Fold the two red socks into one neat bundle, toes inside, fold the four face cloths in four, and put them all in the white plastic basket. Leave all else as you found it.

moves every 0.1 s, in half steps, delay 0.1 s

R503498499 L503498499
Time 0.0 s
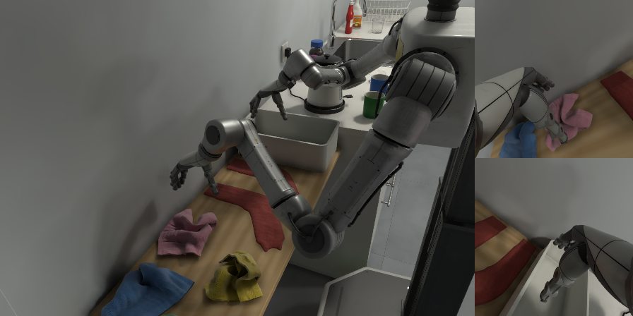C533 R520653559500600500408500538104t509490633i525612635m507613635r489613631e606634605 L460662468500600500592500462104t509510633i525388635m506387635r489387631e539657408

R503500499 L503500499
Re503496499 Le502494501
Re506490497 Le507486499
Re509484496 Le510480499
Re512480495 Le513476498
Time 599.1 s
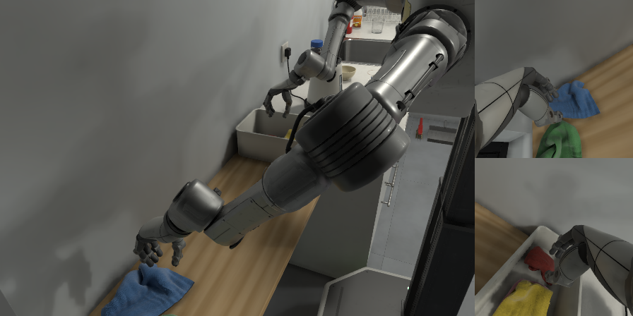C533 R529658575496600491408500540038t514525633i525578635m507580635r489578631e605563626 L449658396497600501593503462031t515473634i525425635m506426635r489425631e531555345

R484454466484494507500m500495500
R484462466485494506500
R487472470486496504500t501510498i499495499
R492480477489496503500t500501500i500500501m500499500
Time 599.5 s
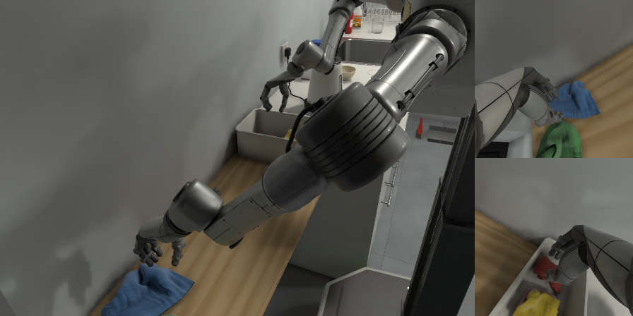C533 R525648567492598480407500536031t515528634i525574635m507575635r489576631e606558626 L449658396497600501593503462031t515473634i525425635m506426635r489425631e531555345

R497490489t500499500i500501500
hold
R502498501i500501500
hold
R503498499499500502500 L504500502
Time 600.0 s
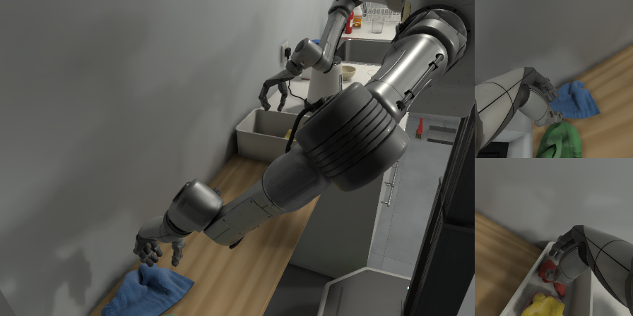C533 R524647565492597477406500535032t515527634i525575635m507575635r489576631e606558626 L449658396497600501593503462031t515473634i525425635m506426635r489425631e531555345

R499498493496500503500e490498497 L503508506500494500500
R494496483494498503500e489504496 L503518511501488503500
R487492470489496503500e487512495 L505530516501480503500
R485490460486496504500t500502500i500498500m500499500r500498500e487518495 L506542519500474504500
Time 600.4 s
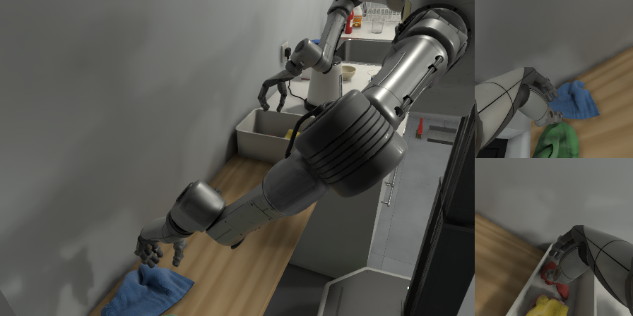C533 R522646561490596473406500533032t515527634i525575635m507575635r489576631e605559626 L449662398496600502595504470031t515473634i525425635m506425635r489425631e531560345

R483492452484496505500m500499500r500497500e480522491 L506548526500468504500
R479490447480496507500t501510498i500494499m500498500e480524491 L505552528500466504500
R477492446480494507500t500501500i500498500m500498500 L505550528500466504500
R478494445480494507500t500506499i500496499 L506550526499470506500
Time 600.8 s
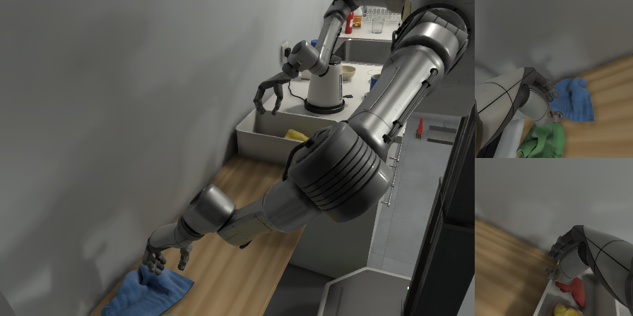C533 R517644550488591460405500530022t516533633i525570635m507573635r489573631e601564624 L450673403493600501600507493031t515473634i525425635m506425635r489425631e529573349

R478494445481494506500t499497501i500501500 L505544523499472506500
R478496445481494506500 L506544522500474504500
R476496444481494506500i500502501e476540482 L504540518501480503500
R478498445480494507500e478542481 L503538515499484502500
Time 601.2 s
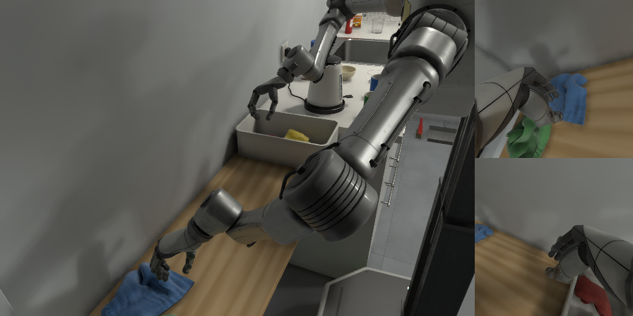C533 R512644539487585450404501527025t515531634i525571635m507572635r489573631e598570622 L450681407491600499599509510031t515473634i525425635m506425635r489425631e528583353

R476498444480494507500t500499500 L502532513499488502500
R478502445479494505500 L503528511499492502500
R476502444479494505500 L503524506
R477502442481494506500 L502524505
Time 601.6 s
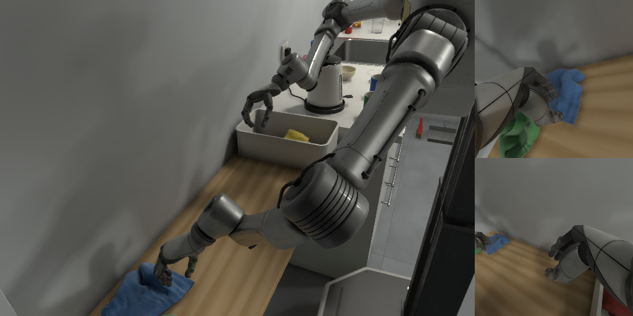C533 R506643525486575436402500521026t515530634i525572636m507572635r489573631e593582617 L450689409490599498598510518031t515473634i525425635m506425635r489425631e528592358

R477504442481494506500 L503522504
R476506444479494505500e483556465 L503522504
R476510444479492505500e482556463 L501520503
R474510443479492505500 L503518504
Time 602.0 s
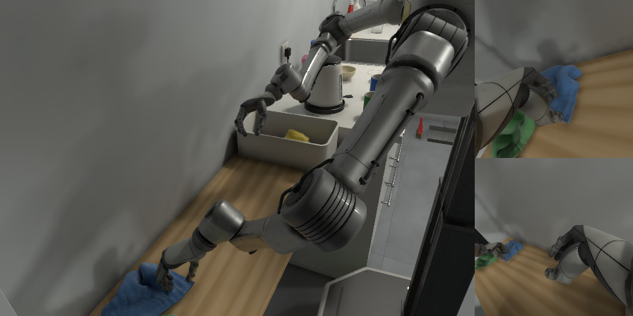C533 R500645512488565425401500516026t515530634i525572636m507572635r489573631e589593610 L450694410490599498598510518031t515473634i525425635m506425635r489425631e528596360

R475512441480494503500 L504516502
R475514441478494502500 L503514504
R475516441478492502500 L501514503
R476516444480492503500 L501510503e493508512
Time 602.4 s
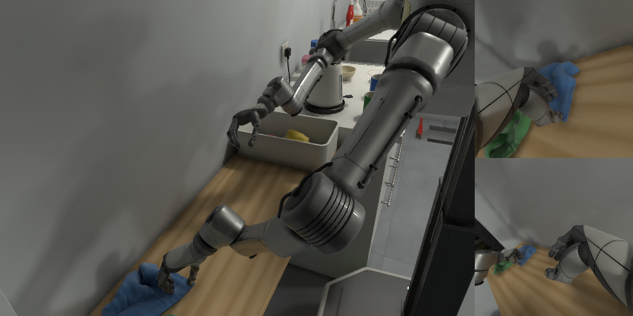C533 R494647499492553415400501510026t515530634i525572636m507572635r489573631e585606600 L450698410490599498598510518031t515473634i525425635m506425635r489425631e529599362

R479516447482494504500 L502506501
R480514453483496502500 L502504501
R484514462486496501500
R490510472490496501500 L502506501t500501500
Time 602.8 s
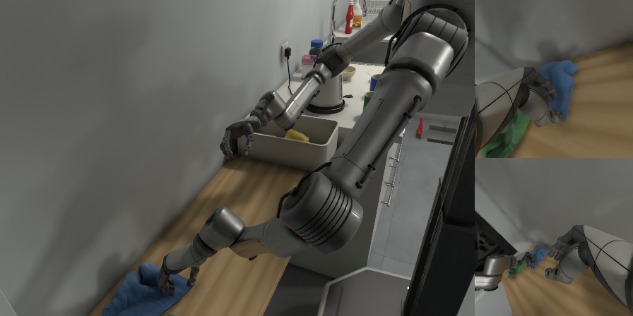C533 R490650489495542409400500505026t515530634i525572636m507572635r489573631e583616589 L450699410490599498598510518031t515473634i525425635m506426635r489425631e528599362

R494504485
hold
hold
hold
L504504500
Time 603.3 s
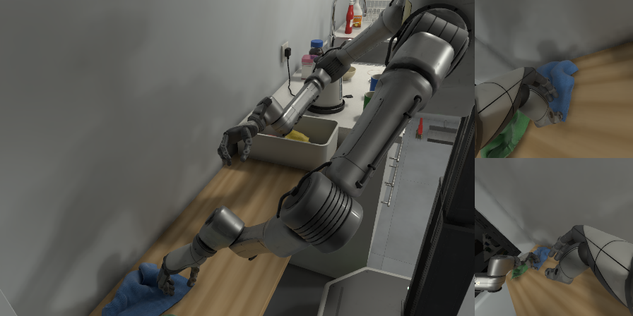C533 R489651487496540409400500504026t515530634i525572636m507572635r489573631e583617586 L450699410490599498598510518031t515473634i525425635m506425635r489425631e528599362

hold
L504502500t500499500i500501500m500502500r500502500
Lt500497500m500501500r500504500
L502502501t501489498i499506499m500503499r500506500
Lt502481495i499510498m500505498
Lt502478493i499512497m500507498r500503500
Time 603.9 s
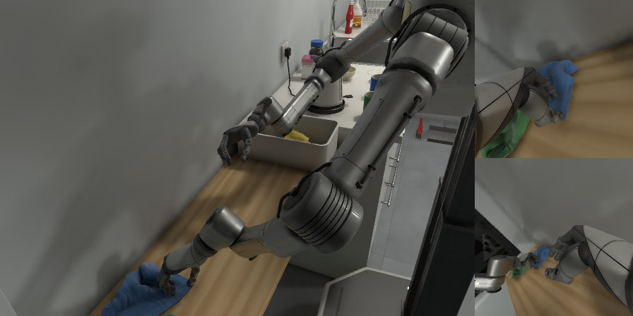C533 R489651487496540409400500505026t515530634i525572636m507572635r489573631e583617586 L450699410490599498598510518027t515470634i525427635m506427635r489428631e528599362

Lt501482493i499511497m500507498r500503500
Lt500491497i500506498m500505499r500503500
L504500502t498499501i500503500m500502501r500503500
Lt498503502i500501500m500500501r500503500
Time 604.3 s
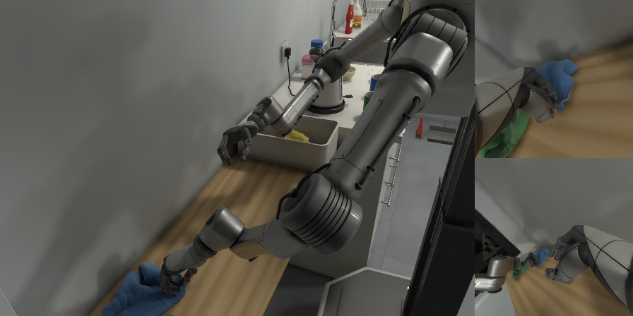C533 R489651487496540409400500505026t515530634i525572636m507572635r489573631e583617586 L450700410490599498598510518000t519452629i524436633m506435633r489433631e528600362

Lt498506503i500500501r500503500
L502500501t498506503m500500501r500503500
L502502501t498507503i500498501m500499501
Lr500502500
L504504500t498506502m500499501r500502500
Li501499501
